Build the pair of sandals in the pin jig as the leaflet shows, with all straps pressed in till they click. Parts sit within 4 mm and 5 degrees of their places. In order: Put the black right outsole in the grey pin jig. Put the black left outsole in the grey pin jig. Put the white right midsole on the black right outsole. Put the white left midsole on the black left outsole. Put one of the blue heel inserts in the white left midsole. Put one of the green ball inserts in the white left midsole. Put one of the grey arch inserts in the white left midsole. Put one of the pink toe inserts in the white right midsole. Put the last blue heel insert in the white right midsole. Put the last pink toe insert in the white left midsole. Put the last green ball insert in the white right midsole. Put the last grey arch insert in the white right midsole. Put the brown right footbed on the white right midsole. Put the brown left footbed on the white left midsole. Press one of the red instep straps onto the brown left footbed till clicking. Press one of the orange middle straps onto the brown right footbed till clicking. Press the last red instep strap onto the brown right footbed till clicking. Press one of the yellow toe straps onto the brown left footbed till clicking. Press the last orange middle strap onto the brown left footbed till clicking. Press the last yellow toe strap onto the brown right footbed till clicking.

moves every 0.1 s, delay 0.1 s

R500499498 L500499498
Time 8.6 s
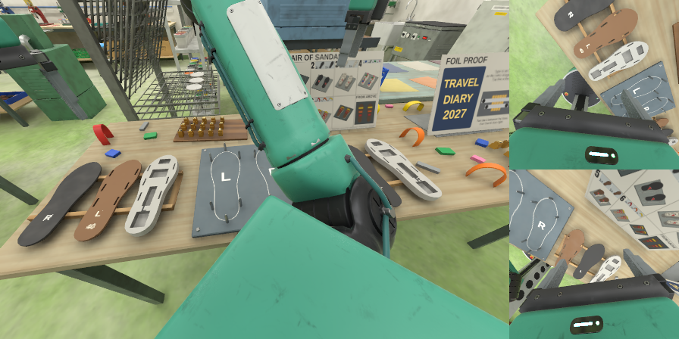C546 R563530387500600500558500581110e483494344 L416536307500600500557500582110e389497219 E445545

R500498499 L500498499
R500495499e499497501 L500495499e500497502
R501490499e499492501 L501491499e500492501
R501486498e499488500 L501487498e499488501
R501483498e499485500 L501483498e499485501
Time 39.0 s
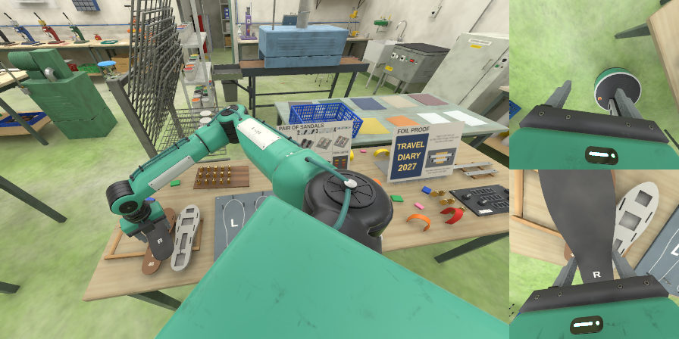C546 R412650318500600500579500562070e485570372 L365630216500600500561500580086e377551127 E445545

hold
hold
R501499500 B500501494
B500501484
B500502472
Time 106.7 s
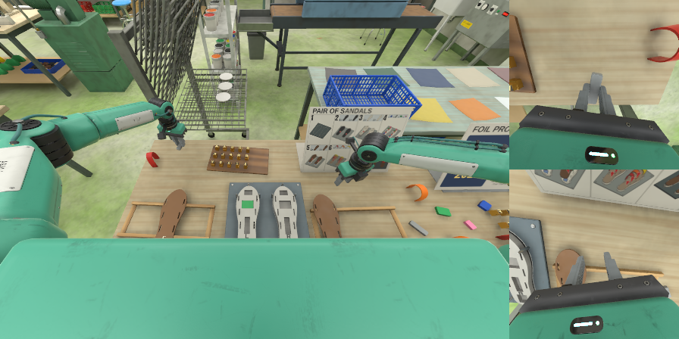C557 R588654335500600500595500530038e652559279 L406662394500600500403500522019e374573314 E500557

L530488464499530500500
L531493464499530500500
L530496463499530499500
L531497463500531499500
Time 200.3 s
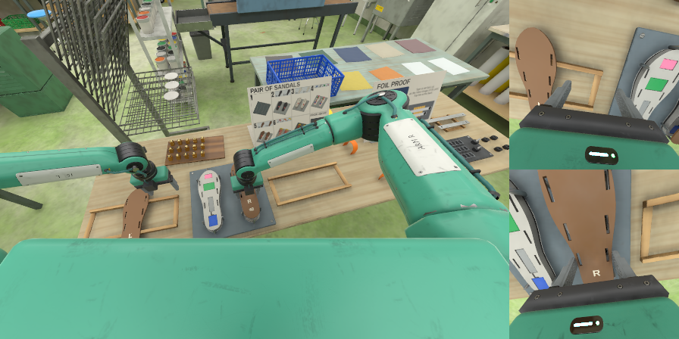C557 R492662326500600500597500525068e577570335 L409654326500600500597500524086e344556276 E500557

R502503499
R502505499
R501505500
R501507499
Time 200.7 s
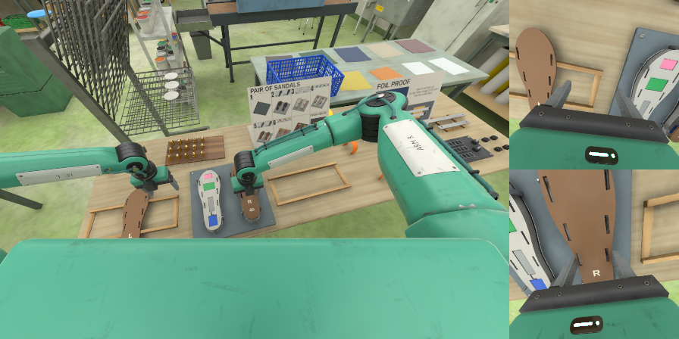C557 R492664326500600500597500525068e577571335 L409654326500600500597500524086e344556276 E500557

R501508499
R501508499
R501505499
R501502499
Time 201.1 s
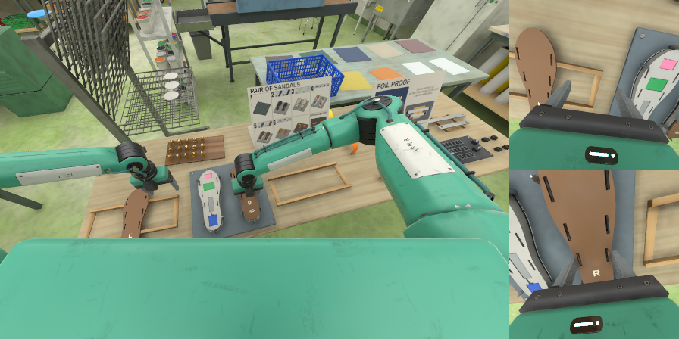C557 R492667326500600500597500525068e576573335 L409654326500600500597500524086e344556276 E500557

hold
hold
R501500499500501500516
hold
hold
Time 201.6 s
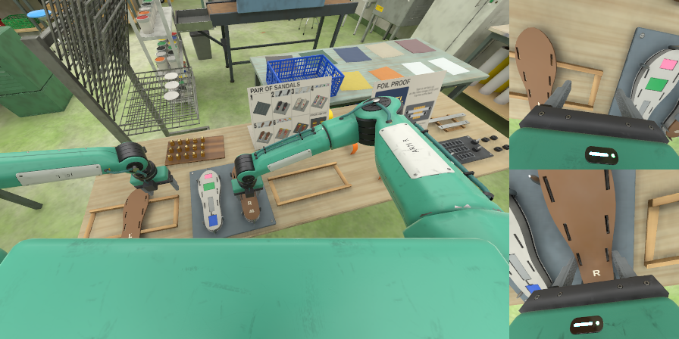C557 R492668326500600500597500524080e576574335 L409654326500600500597500524086e344556276 E500557

hold
R501493499 L501493499
R501483499 L500483498
R506475500 L493477490
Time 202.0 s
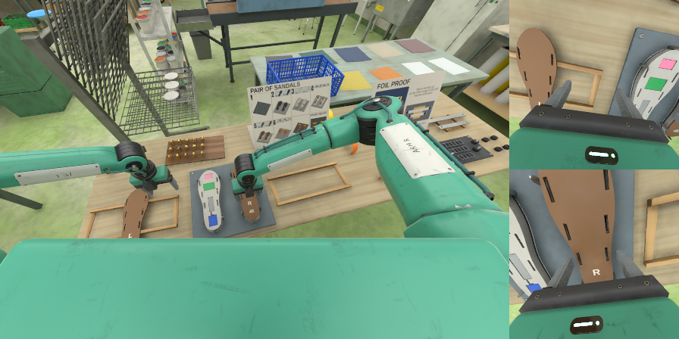C557 R492666326500600500597500524084e577573335 L409653326500600500597500524086e344556275 E500557

R516472500500502500500e516479500 L481478478
R531473501500505500503e532478496 L469486465
R549477503500508500500e548478490 L458496455500501500500
R561483505500510500500 L454508450
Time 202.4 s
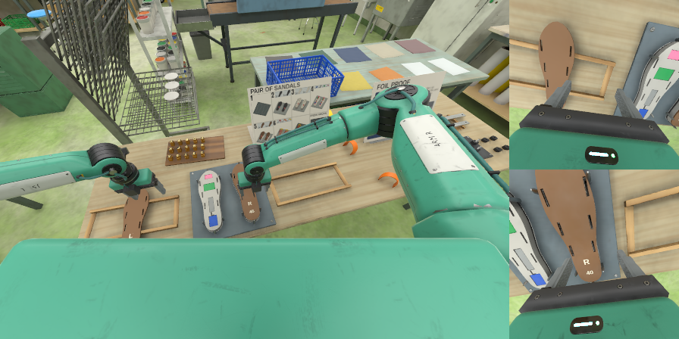C557 R501656326500600500598500519087e584566334 L400646316500600501597500523086e339555259 E500557

R567487506500510500500 L453516449
R568491506500510500500 L461522458500501501500
R567494506500510499500e558489467 L473529471
R567495507500511499500e555487463 L485529484e499495501
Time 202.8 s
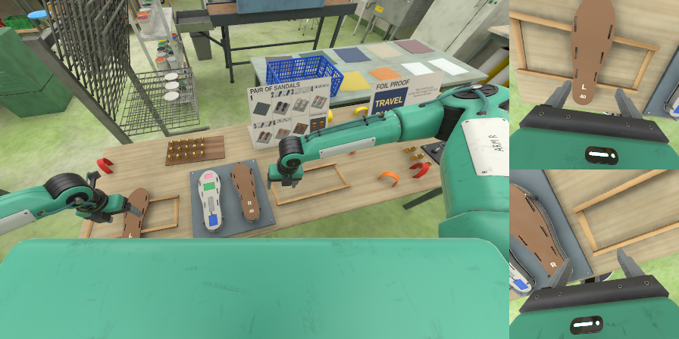C557 R528651330499600501600501504087e611560325 L381654298500600501598500522086e337558228 E500557

R567494507500511500500e552488458 L493524494
R567494506500511500500e550491454 L500513499
R567495505500510500500e545493451 L501504499
R567497504500510499500e540495451
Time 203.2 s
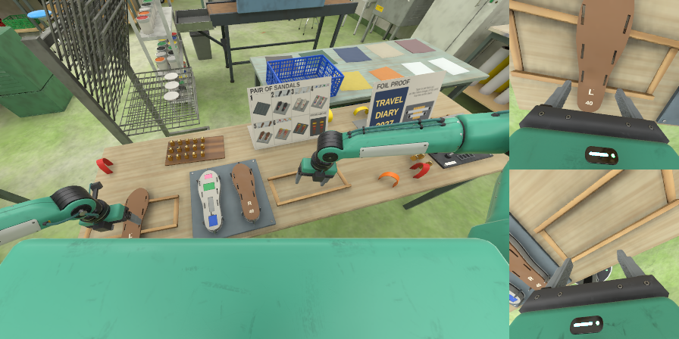C557 R556649332500600500599500488087e634555307 L378663295500600500598500522086e337557228 E500557

R565500505500510499500e532499454 L501499499
R558505505500510500500e525500460
R548510504500508500500
R533513503500505499500
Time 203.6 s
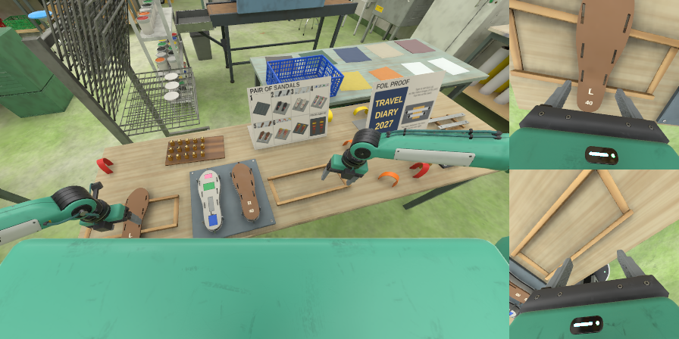C557 R582650335499600500597501474087e649554287 L378663295500600500598500522086e337557229 E500557

R517514501500503499500
R507510500
hold
hold
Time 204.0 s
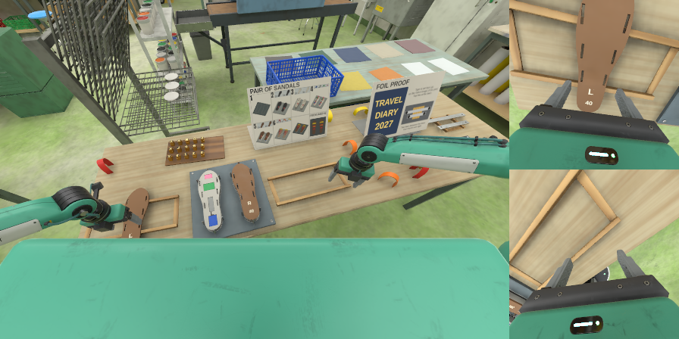C557 R589655336500600500596500471087e651556282 L378663295500600500598500522086e337557229 E500557

hold
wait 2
R499500500
hold
hold
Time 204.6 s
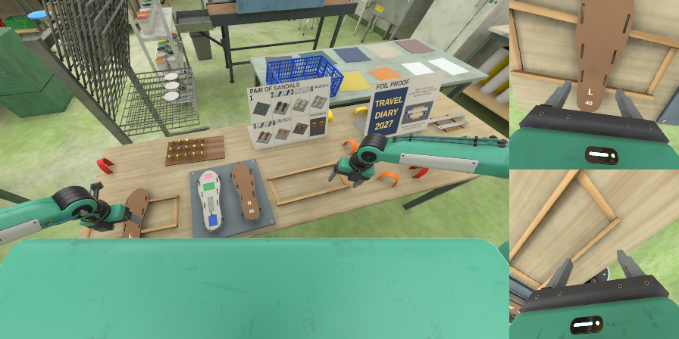C557 R588655336500600500596500471087e651556282 L378663295500600500598500522086e337557229 E500557

hold
L500507499
L499514499
R500499499 L498519500
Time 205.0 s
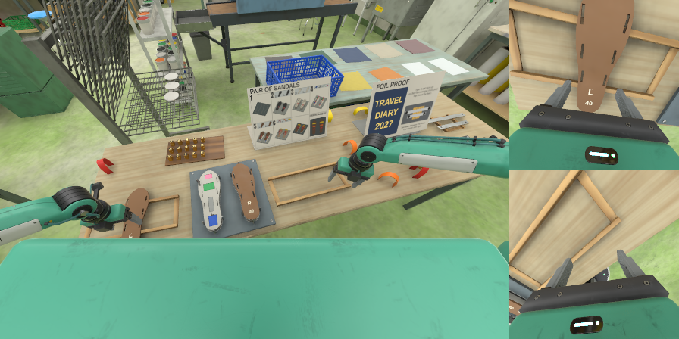C557 R588655336500600500596500471087e651556283 L378664295500600500598500522086e336557230 E500557

L498519500
L499516499
L500509499
L501504499
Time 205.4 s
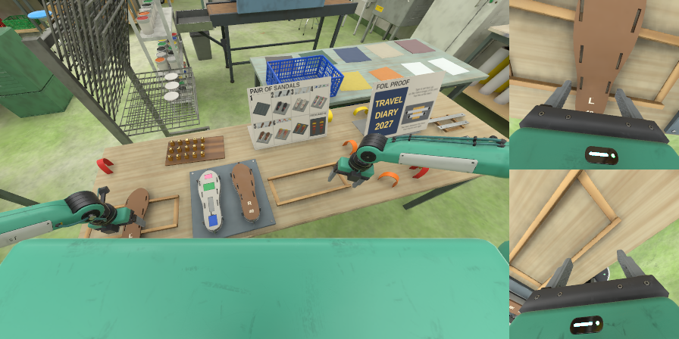C557 R588655336500600500596500471087e651556282 L378672295500600500598500522086e336557236 E500557

hold
hold
L500499499500500500475
hold
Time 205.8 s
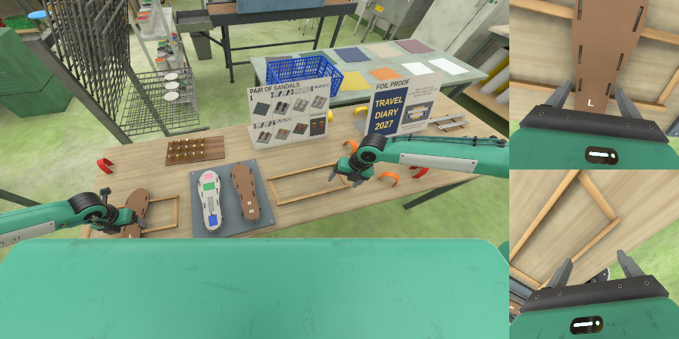C557 R588655336500600500596500471087e651556283 L378673295500600500598500522086e336558238 E500557

hold
hold
hold
hold
L501490499
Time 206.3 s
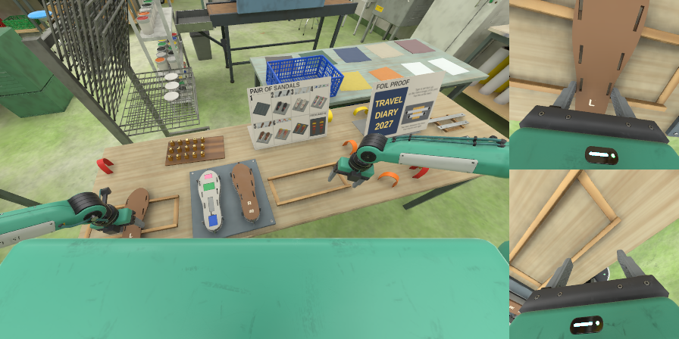C557 R588655336500600500596500471087e651556283 L378673295500600500598500522068e336558237 E500557

L504480500
L517473504
L532473508
L547476513500499500500
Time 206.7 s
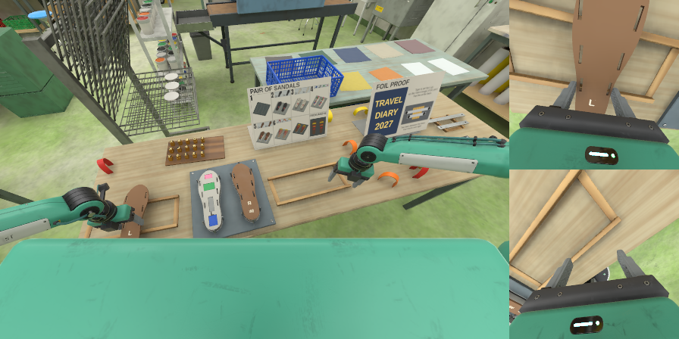C557 R588655336500600500596500471087e651556283 L382665297500600500598500522068e336557235 E500557

L558480516
L563484517
L564487517
L563489517
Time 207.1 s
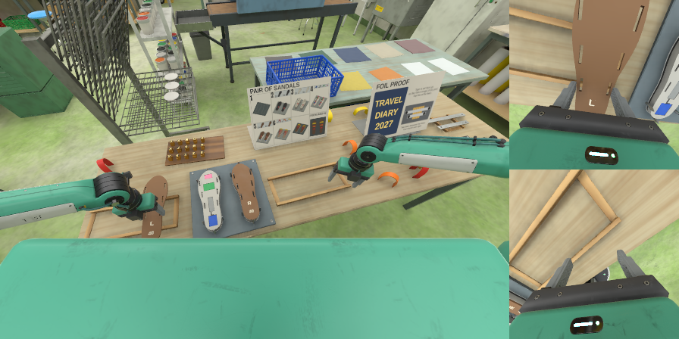C557 R588655336500600500596500471087e651556283 L406657303499600500597501523068e337559253 E500557

L564490517500499499500
L564493517
L563495516
L559499516
